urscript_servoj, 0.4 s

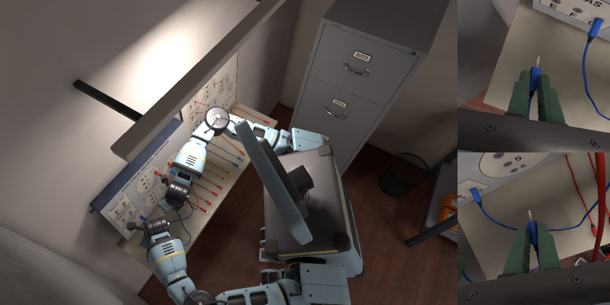R joints 135 16 -108 92 -92 81 -63, 563 -76 203, 28 -17 -94, -65 -75 -6, 12. L joints 124 18 -102 80 -98 68 -137, 635 58 165, 34 -9 -94, -36 -93 -5, 11. Torso joints 400. Base. Camera 314 389 1346, 1 -54 -84, -100 -3 1
servoj([2.3538, 0.2808, -1.8910, 1.6083, -1.6097, 1.4220, -1.1077]) # right
rq_move(228) # right
servoj([2.1598, 0.3108, -1.7816, 1.3886, -1.7069, 1.1812, -2.3927]) # left
rq_move(228) # left
set_torso([0.400])
set_base([0.000, 0.000, 0.0000])

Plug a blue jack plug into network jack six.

servoj([2.3249, 0.3160, -1.9297, 1.5418, -1.7312, 1.3166, -1.3269]) # right
rq_move(255) # right
servoj([2.1108, 0.2239, -1.7564, 1.2026, -1.7061, 1.0896, -2.6396]) # left
rq_move(254) # left
set_torso([0.399])
set_base([0.000, 0.000, -0.0001])
